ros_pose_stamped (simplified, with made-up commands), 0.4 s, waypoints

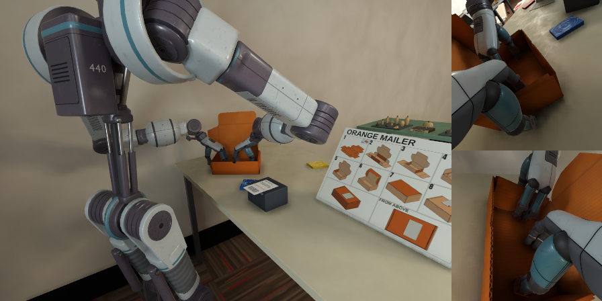R 636 -38 22, 3 1 -100, 18 98 1, 77, tips 23 8 153, 31 105 154, 6 105 154. L 581 110 24, 0 0 -100, -33 94 0, 35, tips 21 -32 153, 30 -87 155, 6 -87 155. Base. Camera -433 -581 481, 82 50 -29, 50 -86 -9
right_pose: {position: {x: 0.6359, y: -0.0381, z: 0.0224}, orientation: {x: 0.089, y: 0.996, z: 0.004, w: 0.015}}
right_gripper: {position: 0.0770}
right_thumb: {thumb_x: 0.0234, thumb_y: 0.0076, thumb_z: 0.1526}
right_index: {index_x: 0.0307, index_y: 0.1045, index_z: 0.1543}
right_middle: {middle_x: 0.0060, middle_y: 0.1055, middle_z: 0.1542}
left_pose: {position: {x: 0.5805, y: 0.1102, z: 0.0236}, orientation: {x: 0.168, y: -0.986, z: 0.002, w: 0.000}}
left_gripper: {position: 0.0350}
left_thumb: {thumb_x: 0.0215, thumb_y: -0.0317, thumb_z: 0.1530}
left_index: {index_x: 0.0301, index_y: -0.0869, index_z: 0.1549}
left_middle: {middle_x: 0.0059, middle_y: -0.0872, middle_z: 0.1548}
base: {forward: 0.0000, left: 0.0000, turn_left: 0.000}

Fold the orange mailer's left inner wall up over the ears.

right_pose: {position: {x: 0.6360, y: -0.0407, z: 0.0016}, orientation: {x: 0.088, y: 0.996, z: 0.004, w: 0.018}}
right_gripper: {position: 0.0731}
right_thumb: {thumb_x: 0.0211, thumb_y: 0.0117, thumb_z: 0.1529}
right_index: {index_x: 0.0293, index_y: 0.1041, index_z: 0.1540}
right_middle: {middle_x: 0.0059, middle_y: 0.1053, middle_z: 0.1549}
left_pose: {position: {x: 0.5824, y: 0.1101, z: 0.0476}, orientation: {x: 0.168, y: -0.986, z: 0.004, w: 0.003}}
left_gripper: {position: 0.0368}
left_thumb: {thumb_x: 0.0215, thumb_y: -0.0307, thumb_z: 0.1530}
left_index: {index_x: 0.0291, index_y: -0.0886, index_z: 0.1539}
left_middle: {middle_x: 0.0059, middle_y: -0.0878, middle_z: 0.1539}
base: {forward: 0.0000, left: 0.0001, turn_left: 0.001}
